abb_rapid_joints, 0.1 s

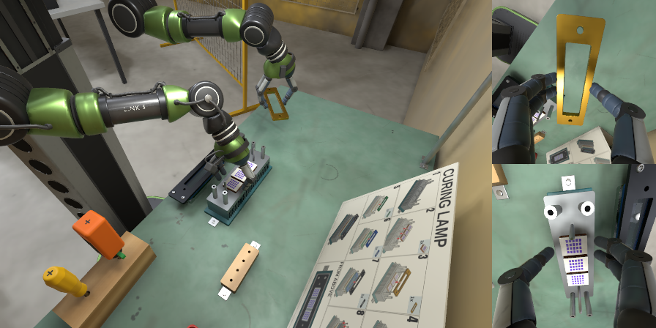R joints -34 -6 90 -35 -64 -115, 424 -59 88, -2 0 -100, -93 36 2, 60, tips 0 -39 145, 12 38 147, -12 38 147. L joints -4 -4 101 -17 -62 -152, 497 217 163, -2 -1 -100, 94 35 -2, 44, tips 0 31 145, 12 -31 146, -12 -31 146. Torso joints 839. Base. Camera 542 -471 622, -13 66 -74, 98 20 1
T_ROB_R: MoveAbsJ [-33.6,-5.9,90.2,-35.0,-63.7,-115.4], vmax, fine, tool0;
T_ROB_R: g_MoveTo 59.6;
T_ROB_R: Set_thumb [0.0,-38.9,145.3];
T_ROB_R: Set_index [11.5,37.7,146.8];
T_ROB_R: Set_middle [-11.5,37.8,146.6];
T_ROB_L: MoveAbsJ [-4.5,-4.3,101.3,-17.4,-62.0,-151.6], vmax, fine, tool0;
T_ROB_L: g_MoveTo 44.4;
T_ROB_L: Set_thumb [0.0,30.9,144.9];
T_ROB_L: Set_index [11.5,-30.6,146.5];
T_ROB_L: Set_middle [-11.5,-30.6,146.4];
Set_torso [839.4];
Set_base [0.0,0.0,0.0];

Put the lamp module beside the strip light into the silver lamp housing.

T_ROB_R: MoveAbsJ [-33.4,-7.3,99.2,-33.1,-70.0,-120.2], vmax, fine, tool0;
T_ROB_R: g_MoveTo 67.9;
T_ROB_R: Set_thumb [0.0,-43.1,145.3];
T_ROB_R: Set_index [11.5,42.0,146.8];
T_ROB_R: Set_middle [-11.5,42.0,146.5];
T_ROB_L: MoveAbsJ [-11.5,-5.6,104.2,-17.3,-63.6,-152.0], vmax, fine, tool0;
T_ROB_L: g_MoveTo 29.6;
T_ROB_L: Set_thumb [0.0,14.2,140.2];
T_ROB_L: Set_index [11.5,-15.9,142.7];
T_ROB_L: Set_middle [-11.5,-15.9,142.6];
Set_base [-0.1,0.1,0.0];
